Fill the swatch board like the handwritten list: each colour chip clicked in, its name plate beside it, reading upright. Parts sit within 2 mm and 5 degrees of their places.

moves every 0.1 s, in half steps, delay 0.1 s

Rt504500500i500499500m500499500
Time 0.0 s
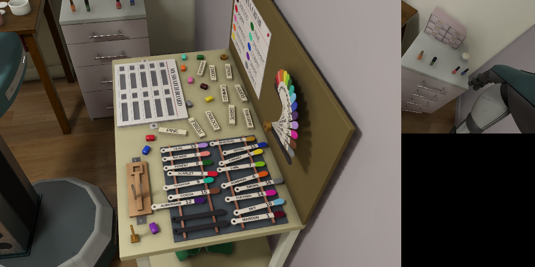C548 R386653582499600500524500597096t515488623i521606624m504606625e366553481

Rt517508501m500485501
Rt517518502i501485503m500482501
Rt513533503i502482504m499485502
Rt507532501i503482503m499482498
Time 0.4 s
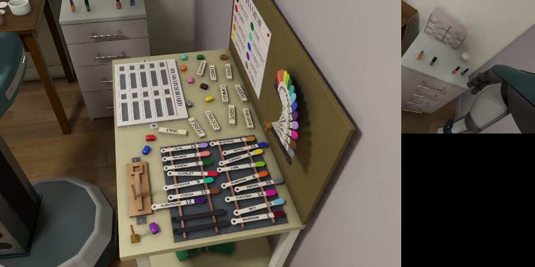C548 R386653582499600500524500597070t532506626i522593627m504589627e366553481

Rt506531497i501482500m500482497
Rt506523495i499482499m501483496
Rt506514496i498482498m501484494
Rt506507498i498482497m501484494
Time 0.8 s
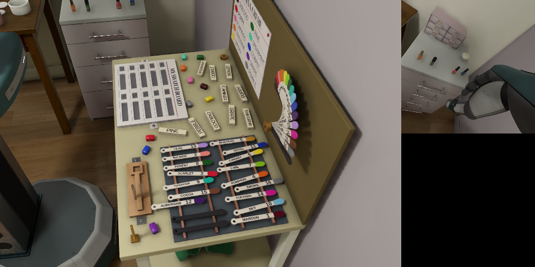C548 R386653582499600500524500597015t540539622i523570627m504567622e366553481

Rt506502498i499483495m501485492
Rt506501498i499483494m501486491
Rt506500498i499488495m500487490
Rt506500498i499493497m500488489
